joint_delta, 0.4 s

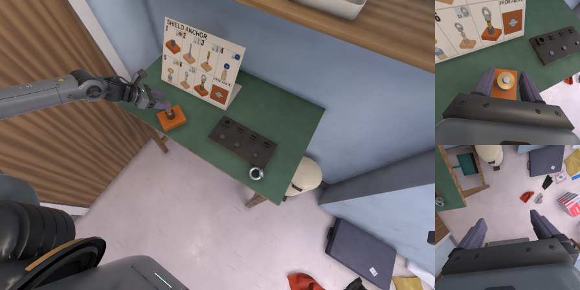R joints -26 130 18 106 -65 30 -53, 448 -437 333, 1 1 -100, 1 -100 -1, 94. L joints 86 90 -114 98 -20 15 -110, 494 490 150, 61 -37 -70, -52 -85 0, 52. Torso joints 560. Base. Head 33 66. Camera 210 32 770, 34 22 -91, 54 -84 0

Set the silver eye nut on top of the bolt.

L521517542575433446637520 B500500500
